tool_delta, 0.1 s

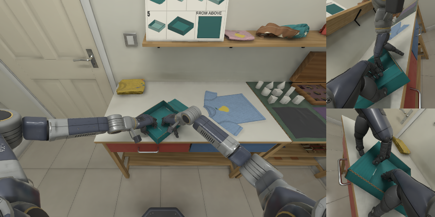R 38 627 435, 2 100 -2, -68 3 74, 96, tips 15 -13 123, 21 106 124, 4 107 125, -13 107 122, -28 104 102. L -70 593 412, 17 97 16, -72 23 -66, 34, tips 15 -25 124, 21 -73 125, 4 -74 124, -12 -74 121, -28 -76 109. Base. Head 0 46. Camera 1446, 0 72 70, 100 0 0

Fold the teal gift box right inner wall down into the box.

R501497512506501500500t500500500i500500500m500496502r500500500l500501500 L499506510490500500485t500498500i500504499m500501500r500504500l500504500 B500500500 E500499
